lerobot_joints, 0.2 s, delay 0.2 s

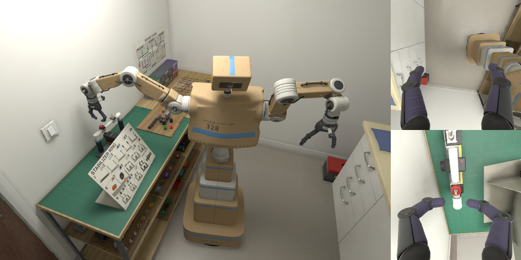R joints 2 128 -83 62 -17 65 10, 35 -783 257, 0 0 -100, 36 93 0, 38, tips 0 -28 130, 0 27 131. L joints 143 -13 81 115 84 54 -109, 223 455 384, 0 0 -100, 0 -100 0, 126, tips 0 75 146, 0 -74 147. Torso joints 526. Base. Camera 1109 -44 1164, -76 -9 -65, -12 99 1
{"right_j1.pos": 2.5, "right_j2.pos": 128.0, "right_j3.pos": -82.6, "right_j4.pos": 62.1, "right_j5.pos": -17.3, "right_j6.pos": 65.3, "right_j7.pos": 9.8, "right_grip.pos": 30, "right_thumb_x.pos": 0.0, "right_thumb_y.pos": -27.8, "right_thumb_z.pos": 130.3, "right_index_x.pos": 0.0, "right_index_y.pos": 26.8, "right_index_z.pos": 130.6, "left_j1.pos": 142.9, "left_j2.pos": -13.2, "left_j3.pos": 80.7, "left_j4.pos": 114.5, "left_j5.pos": 83.7, "left_j6.pos": 54.4, "left_j7.pos": -109.0, "left_grip.pos": 100, "left_thumb_x.pos": 0.0, "left_thumb_y.pos": 74.5, "left_thumb_z.pos": 146.0, "left_index_x.pos": 0.0, "left_index_y.pos": -74.1, "left_index_z.pos": 146.5, "t1.pos": 525.7, "forward.pos": 0.0, "left.pos": 0.0, "turn_left.pos": 0.0}

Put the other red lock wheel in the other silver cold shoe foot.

{"right_j1.pos": 2.2, "right_j2.pos": 128.4, "right_j3.pos": -82.6, "right_j4.pos": 61.6, "right_j5.pos": -17.4, "right_j6.pos": 66.4, "right_j7.pos": 9.7, "right_grip.pos": 30, "right_thumb_x.pos": 0.0, "right_thumb_y.pos": -27.7, "right_thumb_z.pos": 130.4, "right_index_x.pos": 0.0, "right_index_y.pos": 27.4, "right_index_z.pos": 131.0, "left_j1.pos": 142.9, "left_j2.pos": -13.3, "left_j3.pos": 80.7, "left_j4.pos": 114.5, "left_j5.pos": 83.7, "left_j6.pos": 54.5, "left_j7.pos": -108.9, "left_grip.pos": 100, "left_thumb_x.pos": 0.0, "left_thumb_y.pos": 74.5, "left_thumb_z.pos": 146.0, "left_index_x.pos": 0.0, "left_index_y.pos": -74.1, "left_index_z.pos": 146.5, "t1.pos": 525.6, "forward.pos": 0.0, "left.pos": 0.0, "turn_left.pos": 0.0}
